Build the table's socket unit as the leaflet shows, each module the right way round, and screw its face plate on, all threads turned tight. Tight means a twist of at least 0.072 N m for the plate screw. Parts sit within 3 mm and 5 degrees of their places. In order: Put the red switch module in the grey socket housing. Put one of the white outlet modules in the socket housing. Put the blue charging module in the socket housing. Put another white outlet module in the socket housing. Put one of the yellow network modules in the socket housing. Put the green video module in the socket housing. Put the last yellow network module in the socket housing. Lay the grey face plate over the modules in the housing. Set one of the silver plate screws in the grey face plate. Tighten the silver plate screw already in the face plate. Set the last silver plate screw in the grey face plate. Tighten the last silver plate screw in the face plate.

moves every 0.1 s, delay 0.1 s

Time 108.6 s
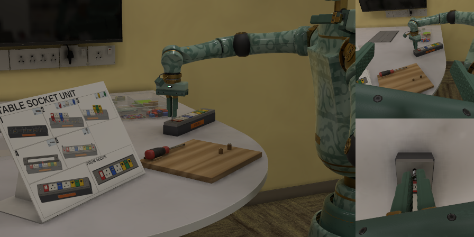C513 R495620751500600500406499533008e561557779 L594528601448508585582530548110e607594553

R500505500
R500505500
R500505500
R501505501
R501505500
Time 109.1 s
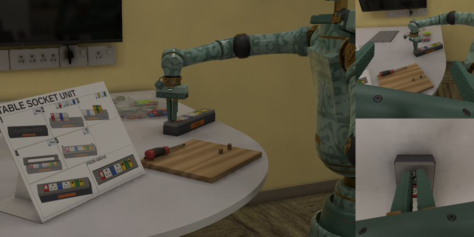C513 R495623751500600500406500533008e561558778 L594528601448508585582530548110e607594553

R501504500
R501503500
R501499500
hold
hold
hold
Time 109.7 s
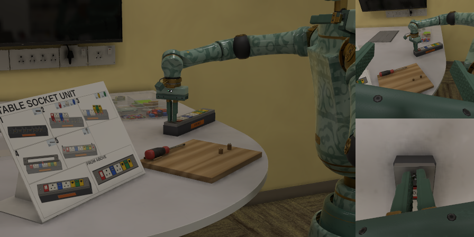C513 R495624751500600500406499533008e561559778 L594528601448508585582530548110e607594553

hold
hold
R501499500500521500500
R501499500500543500500
R501499500499552500500
R501500500499553500500
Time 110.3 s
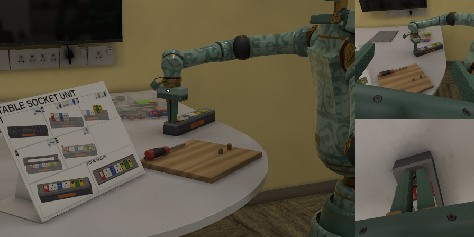C513 R495624751500600500425499567008e561559778 L594528601448508585582530548110e607594553

R501500500500553500500
R501500500500553500500
R501500500500553500500
R501500500500553500500
R501500500500553500500
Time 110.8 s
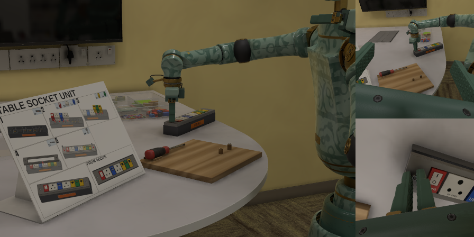C513 R495624751499600500512500599008e562563778 L594528601448508585582530548110e607594553

R501500500500553500500
R501500500500552500500
R501500500500552500500
R501500500500553501500e502511498
R501500500500553501500
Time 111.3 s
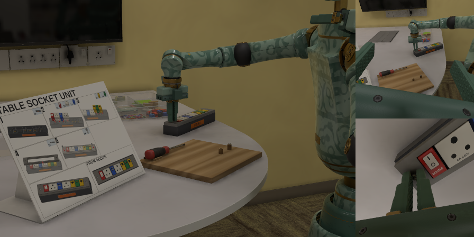C513 R495624751499600500588500547008e562566778 L594528601448508585582530548110e607594553

R501500500500553500500e501505499
R501500500500553500500
R501500500500552500500e500500500
R501500500500552500500
R501500500500553500500e500499500
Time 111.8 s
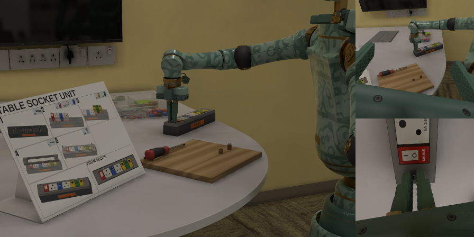C513 R495624751499600501589501454008e563569777 L594527601448508585582530548110e607594552

R501500501500550501500
R501500501500531501500
R501500501500512500500
hold
hold
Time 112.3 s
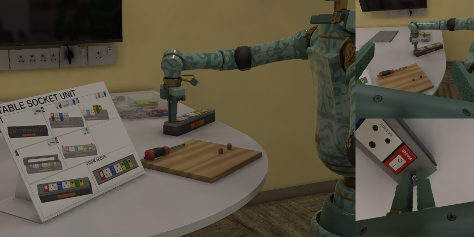C513 R495624751499600501549501413008e563570777 L594528601448508585582530548110e607594552

R501500501500476500510
R501501501500454500507
R500500500500444500500
R500500500500443499500
R500499500501444499500
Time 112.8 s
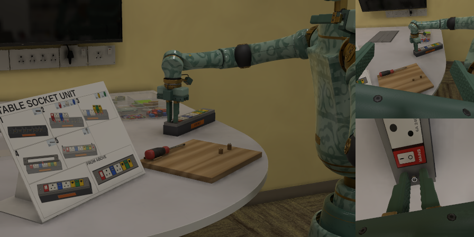C513 R495625751499600500591501459015e563568778 L594527601448508585582530548110e607594552

R500499500500444500500
R500499500500444500500
R500500500500444500500
R500500500500444500500
R500499501500444500500
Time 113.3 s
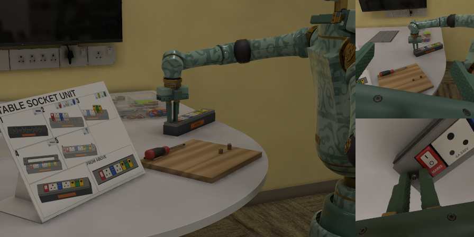C513 R495625751499600501583500556015e562563778 L594527601448508585582530548110e607594552

R500499501500444500500
R500499500500444499500
R500499499500444499500
R501499499500444500500
R501499500500444500500
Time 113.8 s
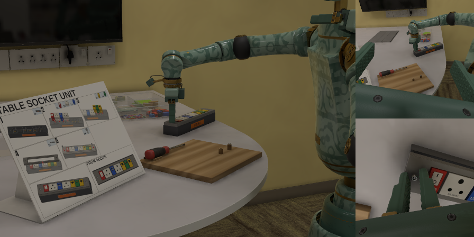C513 R495624751500600500495500600015e561559778 L594528601448508585582530548110e607594552

R500500501500444500500
R500500500500444500500
R500500500500444500500
R500499500500444499500
R500499500500444499500
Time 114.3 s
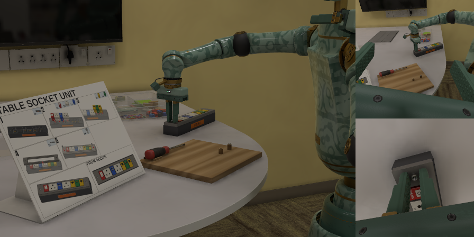C513 R495625751499600500412499548015e561556778 L594528601448508585582530548110e607594552

R501499500500444499500
R501499500500444500500
R500499500500444500500
R501500500500452500485
R500499500500490500500
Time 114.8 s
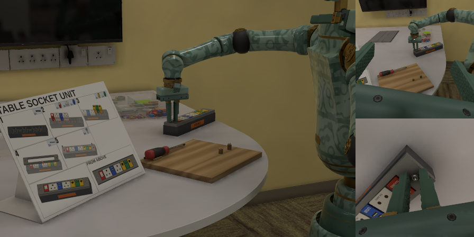C513 R495625751499600501413500451012e560553778 L594527601448508585582530548110e607594552

R501500500500531500500
R501500500500553500500
R501500500500557500500
R501500500500558500500
R500500500500557501500
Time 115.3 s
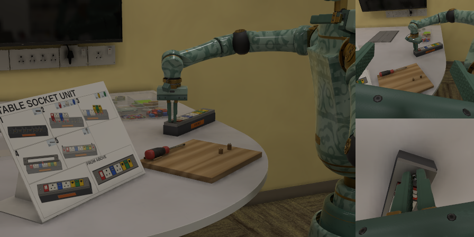C513 R495625751500600501401500512008e560554778 L594528601448508585582530548110e607594552

R500500500500557501500
R500500500500557501500
R500500500500557501500
R500500500500557501500
R500500500500557501500
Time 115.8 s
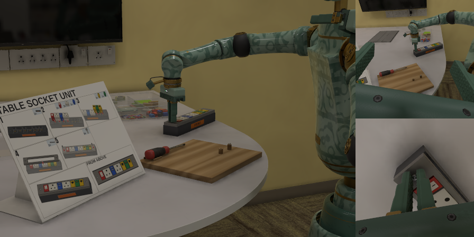C513 R495625751500600501460499592008e561557778 L594528601448508585582530548110e607594552

R500500501500557501500
R500500501500557501500
R500500501500557501500e502510500
R500500501500557501500
R500500501500557501500
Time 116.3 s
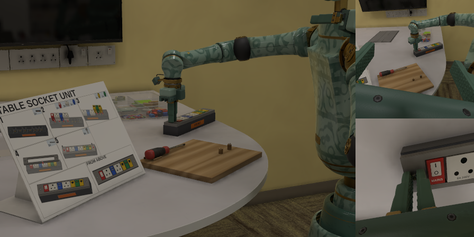C513 R495625751499600500559500581008e562561778 L594527601448508585582530548110e607594552

R500500501500557500500
R500500501500557500500
R501500501500558501500
R501500501500557501500
R501500501500557500500
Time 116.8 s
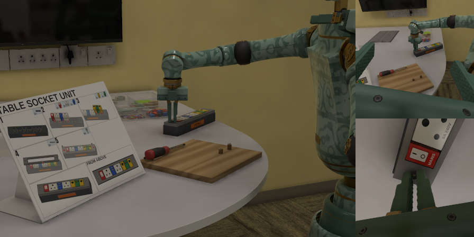C513 R495625751499600500599501489008e562565778 L594528601448508585582530548110e607594553

R501500501500557500500
R501500501500557500500
R501500501500554500500
R501500501500534500500
R501500501500513500500
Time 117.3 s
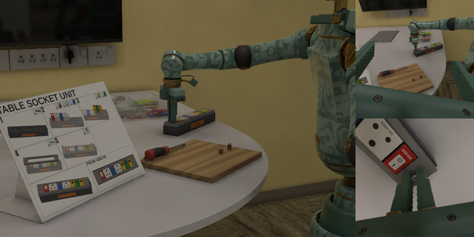C513 R495625751499600501546501411008e563569777 L594528601448508585582530548110e607594553

hold
hold
R501499500500500500500
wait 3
R501499500500500500500
hold
hold
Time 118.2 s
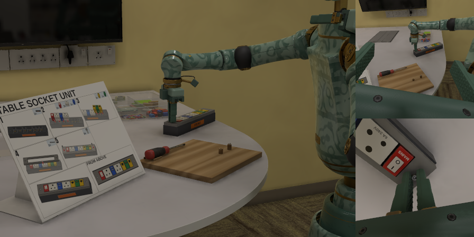C513 R495625751499600501540501408008e563569777 L594528601448508585582530548110e607594553

hold
R501499500500495500510
R501499501500477499507
R501499501500458499500
R501500500500449499500
R500500500500447500500
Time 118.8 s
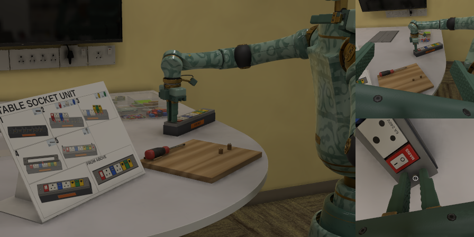C513 R495624751500600501567501425015e563568777 L594527601448508585582530548110e607594553

R500499500500447500500
R500499500500447500500
R501499500500447500500
R500499500500448500500
R500499500501448500500
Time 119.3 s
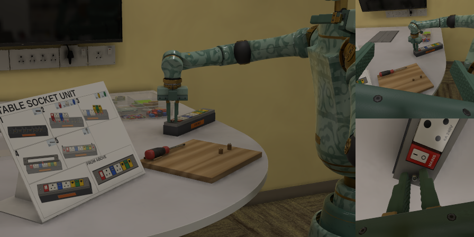C513 R495625751499600501599501512015e562564778 L594528601448508585582530548110e607594553

R500499500501447500500
R500499500500447499500
R501500500500447499500
R501500500500447500500
R501499500500448500500
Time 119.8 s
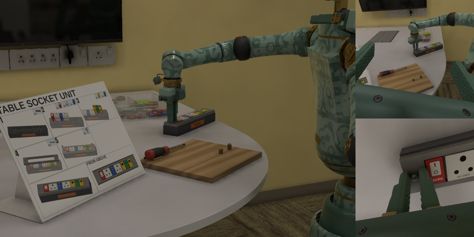C513 R495625751499600501546500589015e562560778 L594528601448508585582530548110e607594553

R500499501500448500500
R500500500500447499500
R500499500500447499500
R500499500500447500500
R500499500500447500500
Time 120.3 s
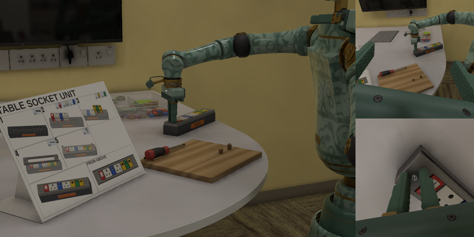C513 R495625751499600501454499589015e561557778 L594528601448508585582530548110e607594553

R500499500500447500500
R500499499500448499500
R501500500500448499500
R501499500500447500500
R501499500500447500500
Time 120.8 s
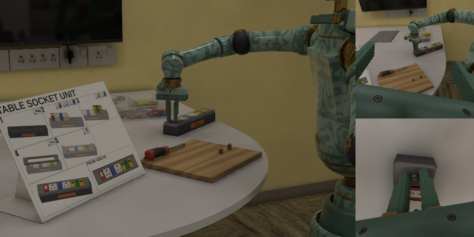C513 R495625751500600500401500513015e560554778 L594528601448508585582530548110e607594553

R500500500501447500500
R500500500500455499485
R500500500500492499500
R501500500500532500500
R500500500500553501500
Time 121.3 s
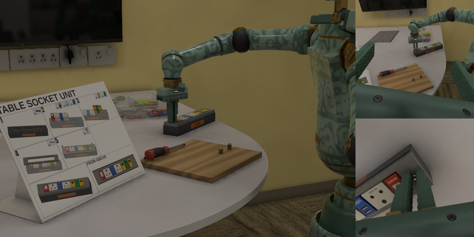C513 R495625751500600500416500445008e560552777 L594528601448508585582530548110e607594553

R500500500500557501500
R500500500500558501500
R500500500500558501500
R500500500499557501500
R500500500499557501500
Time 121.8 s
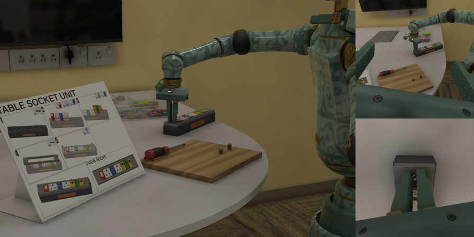C513 R495625751500600501409499542008e560555778 L594528601448508585582530548110e607594553

R500500500500557501500
R500500500500557501500
R500500500500557501500e502510501
R500500501500557501500
R500500500500557501500
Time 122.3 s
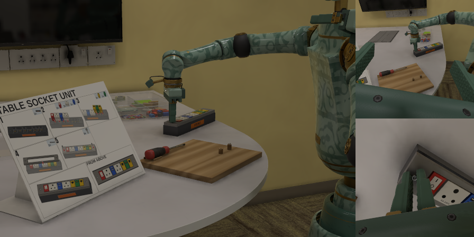C513 R495625751499600501490499599008e561558778 L594528601448508585582530548110e607594553

R500500500500557501500
R500500500500557500500
R501500501499557500500
R501500501500557501500
R501500501500557501500
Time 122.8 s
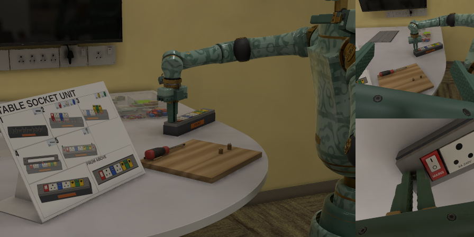C513 R495625751499600501581500559008e562562778 L594528601448508585582530548110e607594553

R501500501500557500500
R501500500500557500500
R501500501500557501500
R501500501500557501500
R501500501500557500500
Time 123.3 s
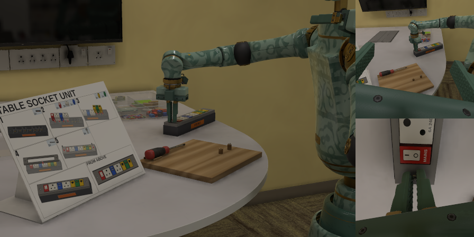C513 R495625751499600501592501460008e562566778 L594528601448508585582530548110e607594553

R501500501500554500500
R501500501500534500500
R501500501500513500500
hold
hold
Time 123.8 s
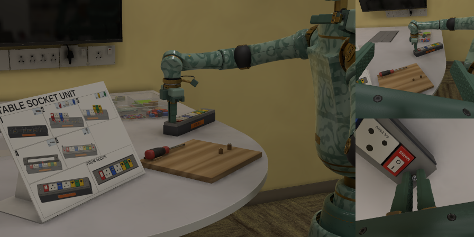C513 R495625751500600501542501409008e563568777 L594528601448508585582530548110e607594553

R501499500500500500500
hold
hold
hold
R501499500500500500500
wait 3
R501499500500495500510
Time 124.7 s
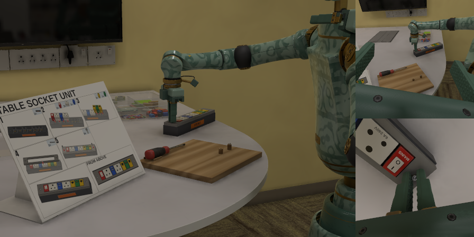C513 R495625751499600501541501409008e563569777 L594528601448508585582530548110e607594553

R501499500500477500507
R501499501500458500500
R500499501500449499500
R500499500500447499500
R500499499500447500500
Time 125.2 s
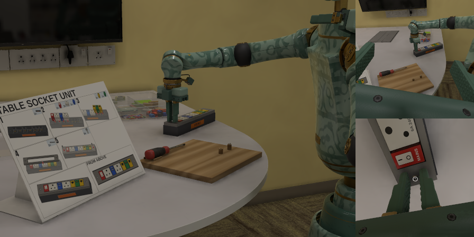C513 R495625751500600501585501448015e563566777 L594527601448508585582530548110e607594553

R500499500500447500500
R501499501500447500500
R501499500500448500500
R500500500500448500500
R500500500500447499500
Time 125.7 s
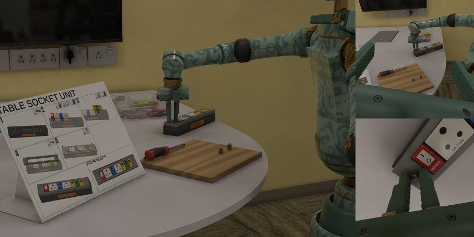C513 R495625751499600501591501541015e562562778 L594528601448508585582530548110e607594553

R500499500500447499500
R500499500500447500500
R500499500500447500500
R501499500500448500500
R500499500500448500500
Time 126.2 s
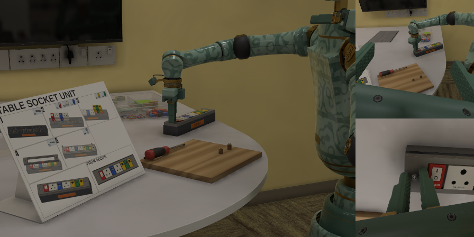C513 R495624751499600501518499598015e561559778 L594527601448508585582530548110e607594553

R500500500500447500500
R500499500500447500500
R501500500500447499500
R500499500500448499500
R500499500500448500500
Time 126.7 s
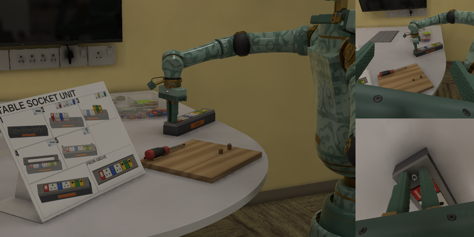C513 R495625751500600500430499571015e561556778 L594527601448508585582530548110e607594553

R501499500500447500500
R501499500500447500500
R500500500500447499500
R500500500501447499500
R500500500500447500500
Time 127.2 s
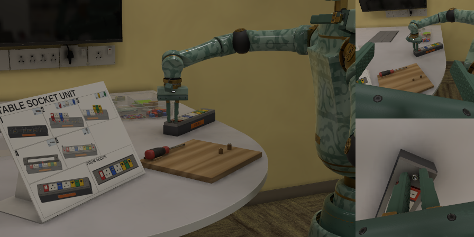C513 R495625751500600500401500483015e560553778 L594528601448508585582530548110e607594553

R501500500500455500485
R501500501500492500500
R500500500500532500500
R500500500500553500500
R500500500500558500500
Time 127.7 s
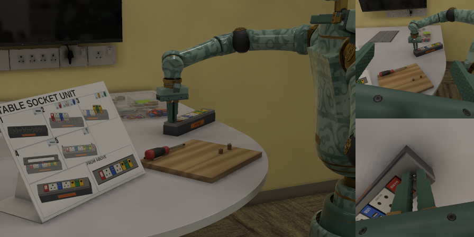C513 R495625751500600501405500469008e560553777 L594528601448508585582530548110e607594553

R500500500500558501500
R500500500500557501500
R500500500500557501500
R500500500500557501500
R500500500500557501500
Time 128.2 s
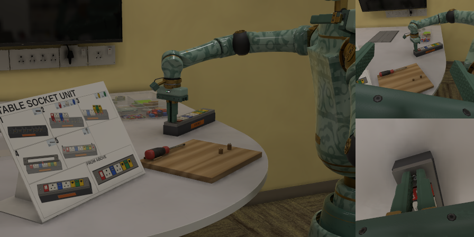C513 R495625751500600501426499567008e560555778 L594528601448508585582530548110e607594553

R500500500500557501500
R500500501500557501500
R500500501500557501500
R500500501500557501500
R500500500500557501500e502510501
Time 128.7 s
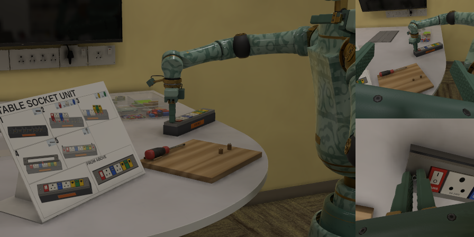C513 R495625751500600501520500598008e561558778 L594528601448508585582530548110e607594553

R501500500500557501500
R501500500500557501500
R501500501500557501500
R501500501500557500500
R501500501500557500500
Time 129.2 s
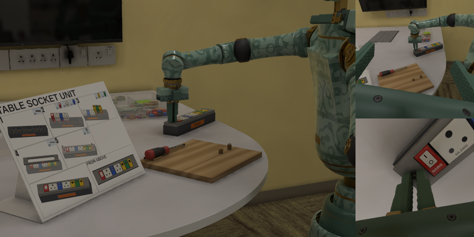C513 R495625751499600501595501532008e562562778 L594528601448508585582530548110e607593552

R501500500500557500500
R501500500500557501500
R501500501500557501500
R501500501500557501500
R501500501500554500500
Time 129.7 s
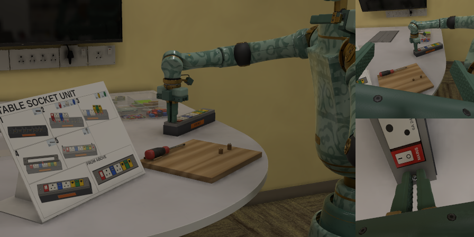C513 R495625751499600501576501435008e562566778 L594528601448508585582530548110e607594552

R501500501500534500500
R501500501500513500500
hold
hold
R500500500500500500500
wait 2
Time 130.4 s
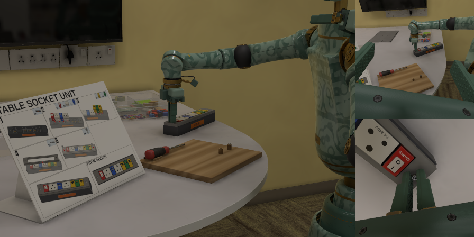C513 R495625751499600501542501409008e563568777 L594528601448508585582530548110e607594552

hold
R501499501500477500510
R501499501500455500507
R501499501500446500500
R501499500500446499500
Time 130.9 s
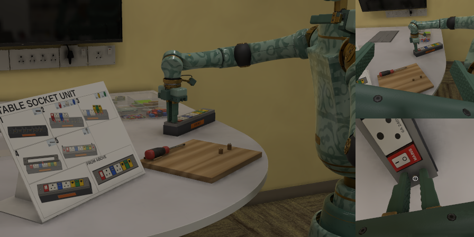C513 R495625751499600501575501434015e563567778 L594528601448508585582530548110e607594552

R500499500500446500500
R500499500500446500500
R500499500500446500500
R500499500500446499500
R500499500500446499500
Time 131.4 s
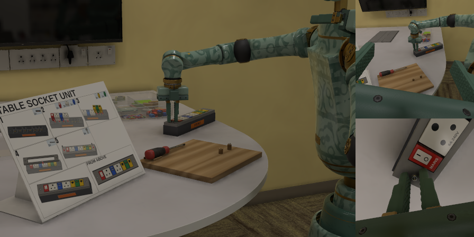C513 R495625751499600500597500526015e562563778 L594527601448508585582530548110e607594552

R500500500500446500500
R500500500500447500500
R501499500500447500500
R501499500500446500500
R500499500500446500500
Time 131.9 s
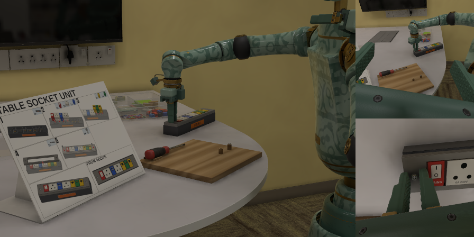C513 R495625751499600501532500595015e561559778 L594528601448508585582530548110e607594552

R500500500500446500500
R500500500500446499500
R501499500500446499500
R500498500500446500500
R500499500500446500500
